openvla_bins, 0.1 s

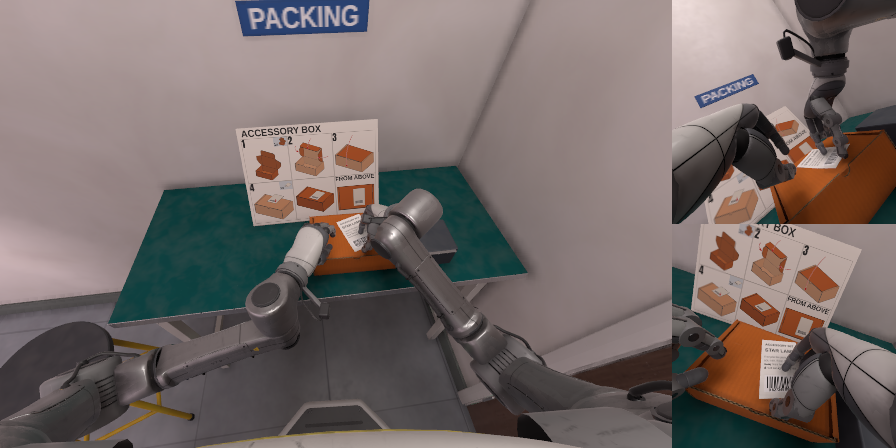R 73 39 716, -30 68 67, -4 -71 70, 29, tips 13 18 134, 17 81 135, 7 47 80, -11 44 71. L -14 41 651, 30 -3 95, -21 97 10, 7, tips 16 -33 134, 17 -66 135, 7 -47 80, -11 -44 71. Base. Head -3 50. Camera 674, 0 -64 -77

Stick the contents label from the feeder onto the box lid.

128 128 128 128 128 128 74 128 128 128 128 129 128 128 128 128 128 128 128 132 129 130 138 132 132 9 128 130 129 127 123 129 128 127 130 128 128 130 128 128 128 128 128
